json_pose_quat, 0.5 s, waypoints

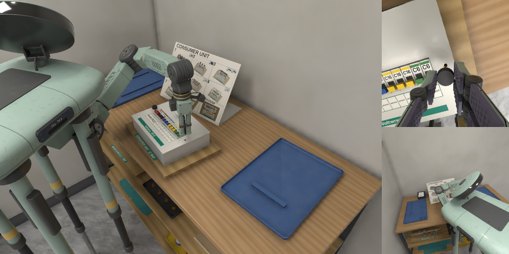R 368 -359 154, 0 0 -100, -80 -60 0, 22. Base. Camera -383 -712 829, 71 31 -63, 37 -93 -4
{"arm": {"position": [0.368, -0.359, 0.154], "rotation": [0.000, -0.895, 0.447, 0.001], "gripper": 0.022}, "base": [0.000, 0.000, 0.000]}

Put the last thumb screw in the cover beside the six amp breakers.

{"arm": {"position": [0.369, -0.359, 0.145], "rotation": [-0.002, -0.894, 0.448, 0.001], "gripper": 0.014}}
